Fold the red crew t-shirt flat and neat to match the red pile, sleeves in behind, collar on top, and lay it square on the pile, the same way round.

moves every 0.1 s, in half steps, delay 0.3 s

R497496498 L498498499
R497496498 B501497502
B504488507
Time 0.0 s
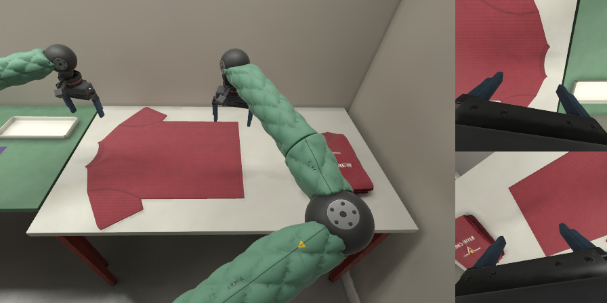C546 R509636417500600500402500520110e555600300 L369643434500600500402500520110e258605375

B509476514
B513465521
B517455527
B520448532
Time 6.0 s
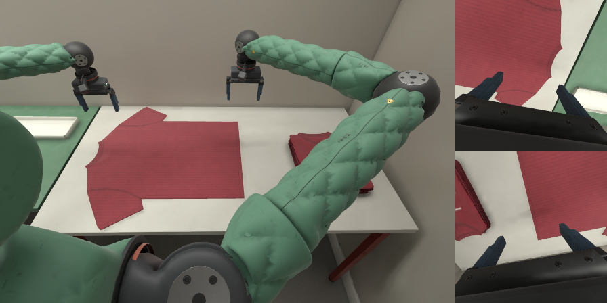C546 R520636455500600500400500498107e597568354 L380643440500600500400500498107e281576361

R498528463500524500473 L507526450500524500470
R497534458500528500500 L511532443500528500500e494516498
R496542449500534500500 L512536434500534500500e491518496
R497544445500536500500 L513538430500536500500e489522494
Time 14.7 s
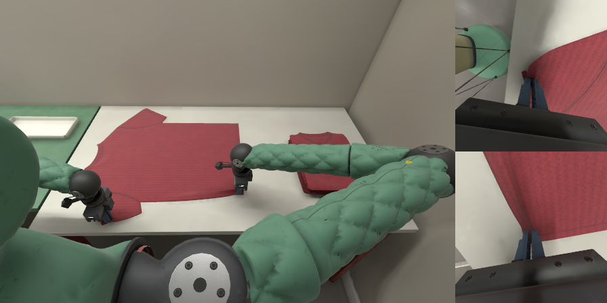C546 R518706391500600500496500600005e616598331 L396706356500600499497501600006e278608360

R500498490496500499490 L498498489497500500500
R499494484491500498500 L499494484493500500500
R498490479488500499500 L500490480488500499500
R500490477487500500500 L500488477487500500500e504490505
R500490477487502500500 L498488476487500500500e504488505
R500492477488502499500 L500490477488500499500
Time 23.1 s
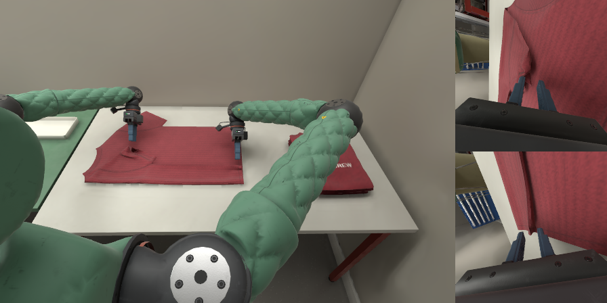C546 R517696428502566425498575566027e580599375 L393696453503566425498575566025e328613392

hold
R497490490503500500474 L497486490501500498474
R498484483 L497474480503500500500
R497480475506500499500 L497464470504500501500
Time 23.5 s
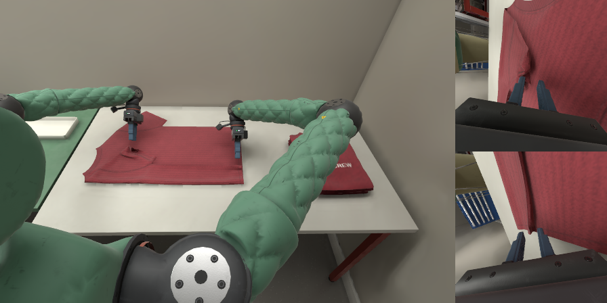C546 R517695428502566425498575566027e580599375 L393696453503567426497574567025e328613392

R496480469506500499500 L498462463506500499500
R498482466506500499500 L497470460506500499500e477484490
R497490465504500501500 L499484459504500501500e485492494
R497498460 L498498453e485502494
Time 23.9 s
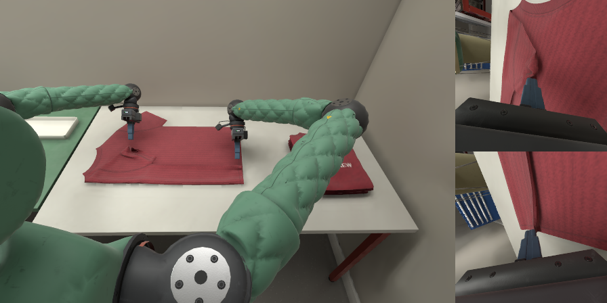C546 R516692423503569428498572569000e584597372 L392690448503569428498572569000e320608389

R498504456 L497506448e483512492
R499508454500500500500e506508495 L497514448e484516491
R497510458 L499518452e490520493
R497516468 L498524463e500520497
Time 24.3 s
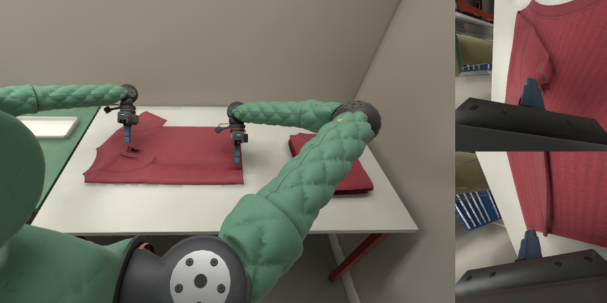C546 R516692416502570429497571570000e589596368 L392689439502571429497571570000e313606386

R500522477 L499532474
R500526487 L499538484
R499528492 L498542489
R498522496 L498532496
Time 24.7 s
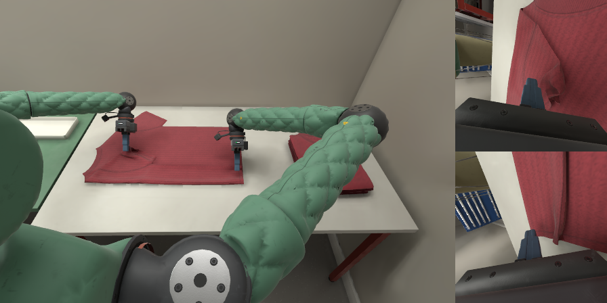C546 R516696409502571429497571570000e591597365 L392694431502570429497571570000e309608384

R499514502 L499522502
R499508512 L495510516e529514512
R498504523 L494504531e536512515
R497502528 L494500538e541512519
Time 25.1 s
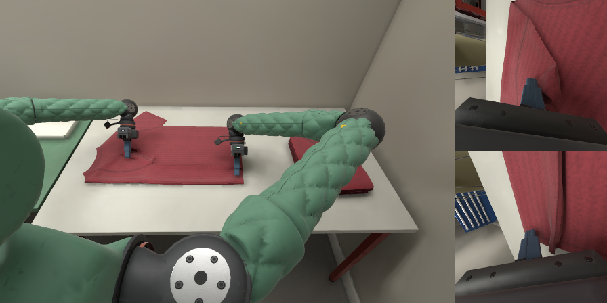C546 R516702408502570429497571570000e591600366 L392702431502570429497571570000e310612384

R497500528 L493502535e541516519
R496496525 L495498534e541514519
R498494523 L494494531
R498496523 L494496531
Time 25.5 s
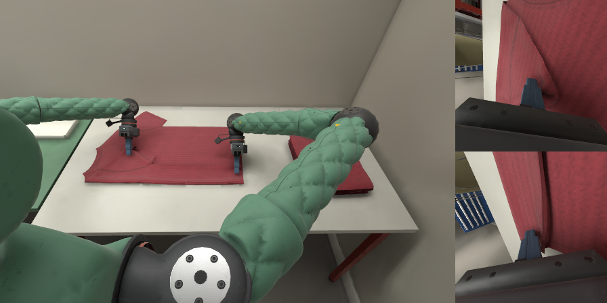C546 R516703414502570429497571570000e588601369 L391703438502570429497571570000e315613386

R499496524 L496498532
R498498526 L496498532
R499498524 L494498531
R496496525e468510526 L494498531
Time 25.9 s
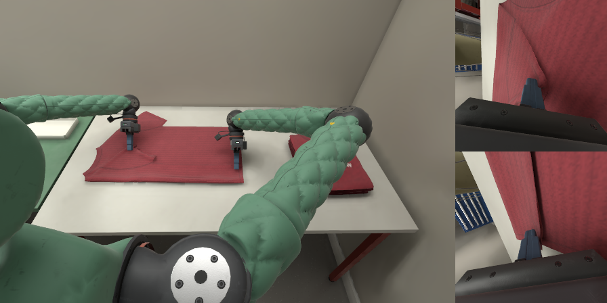C546 R516702419502570429497571570000e585601371 L391703445502570429497571570000e320614389

R496496525e464506528 L496498532e554514518
R496496525 L494496531
R499496524 L495496529
R498498519 L496498522
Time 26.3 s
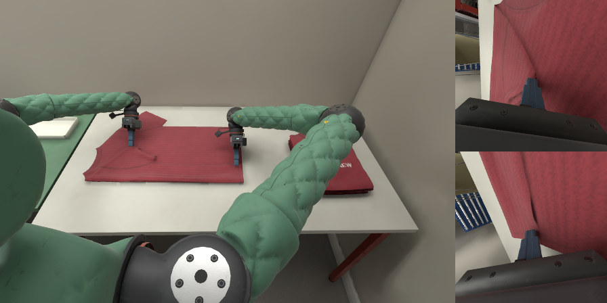C546 R515703425502570429497571570000e581602374 L390703452503570429497571570000e325615391

R498498513 L496498515
L498498506
hold
hold
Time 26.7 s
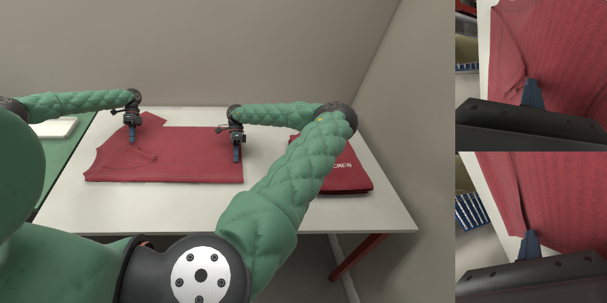C546 R515703430502570429497571570000e578602377 L389703458503570429497571570000e330616392

R498496499
R499494502501500498530 L498496499503500500532
R500490507503500500500 L498492506
R499486514507500500500 L498486513507500500500
R498480529513500500500 L501478526513500500500
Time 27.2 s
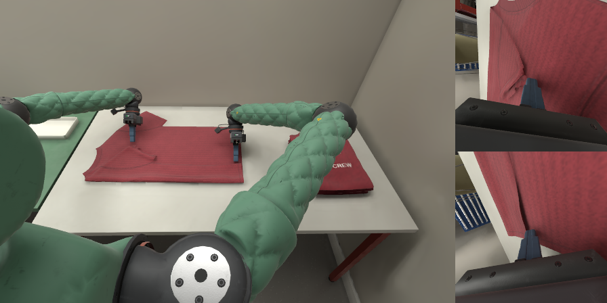C546 R515703430502571429497571570000e578602377 L389703458502570429497571570000e330616392

R499472542517500500500 L499472537517500500500e533490513
R499462554522500501500 L499466547522500501500e536484515
R500460563524500501500 L499460554526500502500e535480514
R498464566527500501500 L500464560527500501500e539482512
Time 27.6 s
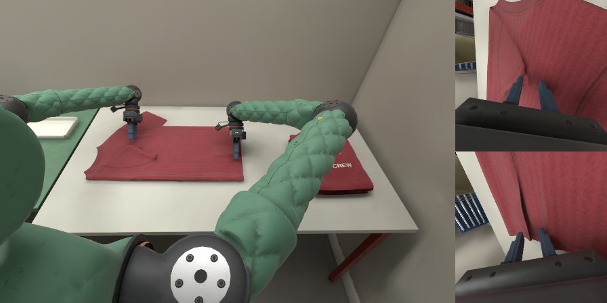C546 R515699436502576435497565576030e578600377 L390699464502576435497565576032e331613393

R497468568528500499500 L500470563528500499500
R500476570530500500500 L499480564528500499500
R500488570529500502500 L499488564529500502500
R498494569527500501500e468502523 L502494564529500502500
